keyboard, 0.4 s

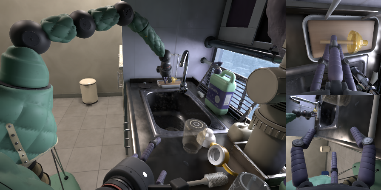R 33 312 270, 42 34 84, 61 58 -54, 84. L 189 389 1031, 20 86 48, 76 -45 48, 18. Camera 428, 1 44 90, 100 -3 0

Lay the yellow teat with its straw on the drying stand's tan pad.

L> z14
